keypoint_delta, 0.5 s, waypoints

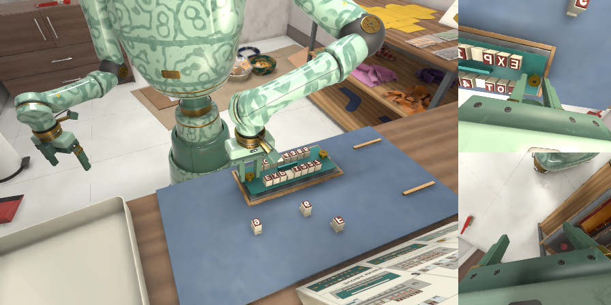R -535 583 594, 0 100 0, 98 0 -22, 110. L 26 529 475, -1 100 1, -95 -1 -32, 31. Base. Camera 585, -4 69 73, 100 5 0

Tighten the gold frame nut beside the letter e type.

R500500500 L499501501540500466462499534 B500500500
